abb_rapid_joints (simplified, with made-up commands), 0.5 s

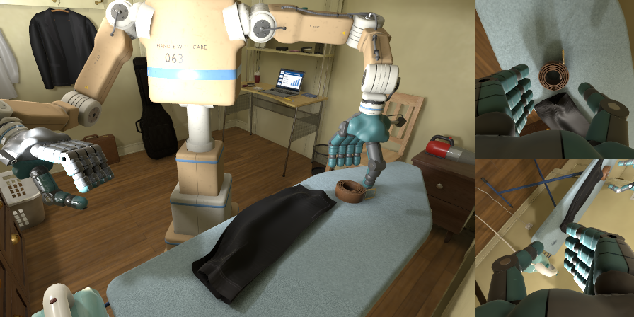R joints 28 22 82 75 -90 -85, 577 -122 1027, 12 81 -58, -23 59 78, 45, tips 0 -37 180, 43 33 183, 14 33 183, -14 33 183, -43 33 183. L joints -21 87 108 82 -72 -152, 311 563 983, -1 0 -100, 96 28 -1, 99, tips 0 64 180, 43 -61 183, 14 -61 183, -14 -61 183, -43 -61 183. Torso joints 634. Camera 1027 275 1359, -89 -9 -45, -11 99 1
T_ROB_R: MoveAbsJ [27.7,21.9,82.2,75.2,-89.7,-84.8], v10, fine, tool0;
T_ROB_R: g_MoveTo 44.6;
T_ROB_R: Set_thumb [0.0,-37.1,180.4];
T_ROB_R: Set_index [42.7,33.3,183.5];
T_ROB_R: Set_middle [14.2,33.3,183.5];
T_ROB_R: Set_ring [-14.2,33.3,183.5];
T_ROB_R: Set_little [-42.7,33.3,183.5];
T_ROB_L: MoveAbsJ [-20.7,87.4,107.6,82.3,-71.7,-151.6], v10, fine, tool0;
T_ROB_L: g_MoveTo 99.2;
T_ROB_L: Set_thumb [0.0,64.0,180.4];
T_ROB_L: Set_index [42.7,-61.0,183.4];
T_ROB_L: Set_middle [14.2,-61.0,183.4];
T_ROB_L: Set_ring [-14.2,-61.0,183.4];
T_ROB_L: Set_little [-42.7,-61.0,183.4];
Set_torso [633.8];

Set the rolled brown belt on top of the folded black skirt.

T_ROB_R: MoveAbsJ [27.8,21.9,82.1,75.2,-89.7,-84.8], v10, fine, tool0;
T_ROB_R: g_MoveTo 44.0;
T_ROB_R: Set_thumb [0.0,-36.4,179.9];
T_ROB_R: Set_index [42.7,32.5,183.5];
T_ROB_R: Set_middle [14.2,33.5,183.5];
T_ROB_R: Set_ring [-14.2,33.5,183.5];
T_ROB_R: Set_little [-42.7,32.5,183.5];
T_ROB_L: MoveAbsJ [-18.2,74.4,105.0,71.2,-77.0,-154.5], v150, fine, tool0;
T_ROB_L: g_MoveTo 97.3;
T_ROB_L: Set_thumb [0.0,63.0,180.4];
T_ROB_L: Set_index [42.7,-60.0,183.4];
T_ROB_L: Set_middle [14.2,-60.0,183.4];
T_ROB_L: Set_ring [-14.2,-60.0,183.4];
T_ROB_L: Set_little [-42.7,-60.0,183.4];
